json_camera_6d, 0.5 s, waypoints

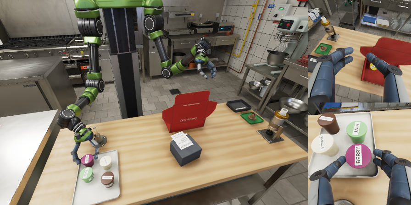R -334 280 705, 23 96 -17, -95 19 -24, 62, tips 0 -40 146, 12 39 147, -12 39 146. L 330 -161 842, 33 90 -28, -92 24 -31, 30, tips 0 24 146, 12 -23 146, -12 -23 146. Base. Camera 672, -1 -81 -58
{"right": {"position": [-0.334, 0.280, 0.705], "rotation": [0.198, -0.219, -0.955, -0.952, 0.190, -0.241], "gripper": 0.062, "thumb": [0.000, -0.040, 0.146], "index": [0.012, 0.039, 0.147], "middle": [-0.012, 0.039, 0.146]}, "left": {"position": [0.330, -0.161, 0.842], "rotation": [0.211, -0.358, -0.909, -0.920, 0.241, -0.309], "gripper": 0.030, "thumb": [0.000, 0.024, 0.146], "index": [0.012, -0.023, 0.146], "middle": [-0.012, -0.023, 0.146]}, "base": [0.000, 0.000, 0.000]}

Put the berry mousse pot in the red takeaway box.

{"right": {"position": [-0.334, 0.280, 0.705], "rotation": [0.198, -0.219, -0.955, -0.953, 0.186, -0.240], "gripper": 0.045, "thumb": [0.000, -0.031, 0.146], "index": [0.012, 0.030, 0.147], "middle": [-0.012, 0.030, 0.146]}, "left": {"position": [0.330, -0.161, 0.842], "rotation": [0.211, -0.358, -0.910, -0.920, 0.242, -0.308], "gripper": 0.030, "thumb": [0.000, 0.025, 0.146], "index": [0.012, -0.023, 0.147], "middle": [-0.012, -0.023, 0.147]}, "base": [0.000, 0.000, 0.000]}
